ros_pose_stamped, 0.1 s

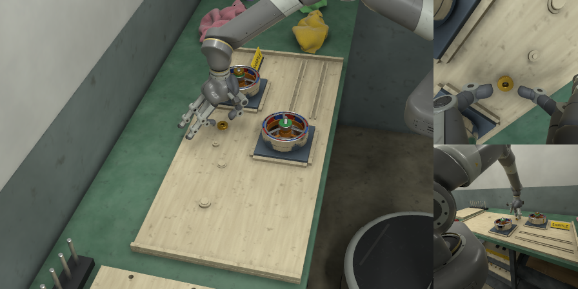R 656 337 42, 1 2 -100, 43 90 2, 44, tips 0 -35 158, 30 124 157, 0 32 161, -30 124 157. Camera -224 1376 1174, 49 -56 -67, -78 -62 -6
pose: {position: {x: 0.6560, y: 0.3368, z: 0.0420}, orientation: {x: 0.222, y: 0.975, z: 0.009, w: 0.002}}
gripper: {position: 0.0442}
thumb: {thumb_x: 0.0000, thumb_y: -0.0351, thumb_z: 0.1579}
index: {index_x: 0.0303, index_y: 0.1244, index_z: 0.1570}
middle: {middle_x: 0.0000, middle_y: 0.0323, middle_z: 0.1606}
ring: {ring_x: -0.0303, ring_y: 0.1244, ring_z: 0.1571}

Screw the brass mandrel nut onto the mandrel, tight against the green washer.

pose: {position: {x: 0.6556, y: 0.3373, z: 0.0402}, orientation: {x: 0.222, y: 0.975, z: 0.010, w: 0.003}}
gripper: {position: 0.0425}
thumb: {thumb_x: 0.0000, thumb_y: -0.0341, thumb_z: 0.1579}
index: {index_x: 0.0303, index_y: 0.1242, index_z: 0.1570}
middle: {middle_x: 0.0000, middle_y: 0.0299, middle_z: 0.1601}
ring: {ring_x: -0.0303, ring_y: 0.1244, ring_z: 0.1570}
